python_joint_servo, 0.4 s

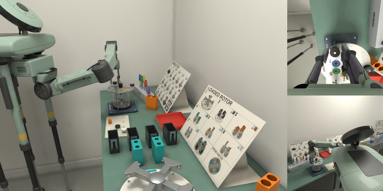R joints 7 106 -73 108 -70 101 -5, 513 339 179, 0 0 -100, 94 34 0, 37. Torso joints 618. Base. Camera 985 -1035 624, -18 91 -36, 98 18 -3
arm.servo_j([0.123, 1.842, -1.266, 1.878, -1.215, 1.764, -0.081])
arm.gripper.move(0.037)
torso.move(0.618)
base.move(0.000, 0.000, 0.000)

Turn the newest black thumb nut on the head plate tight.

arm.servo_j([0.121, 1.836, -1.263, 1.877, -1.217, 1.770, -1.049])
torso.move(0.619)
